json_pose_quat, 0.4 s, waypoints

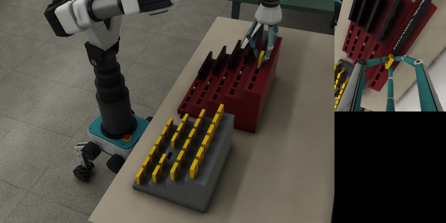R 676 112 1005, 1 0 -100, 99 15 1, 17, tips 0 -13 201, 13 9 200, -14 9 200. Base. Camera 985 -941 1772, -41 59 -70, 85 53 -5
{"arm": {"position": [0.676, 0.112, 1.005], "rotation": [0.004, 0.653, 0.758, 0.003], "gripper": 0.017, "thumb": [0.000, -0.013, 0.201], "index": [0.013, 0.009, 0.200], "middle": [-0.014, 0.009, 0.200]}, "base": [0.000, 0.000, 0.000]}

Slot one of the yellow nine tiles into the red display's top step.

{"arm": {"position": [0.676, 0.112, 1.025], "rotation": [0.001, 0.650, 0.760, -0.003], "gripper": 0.024, "thumb": [0.000, -0.015, 0.201], "index": [0.017, 0.010, 0.201], "middle": [-0.017, 0.010, 0.200]}}
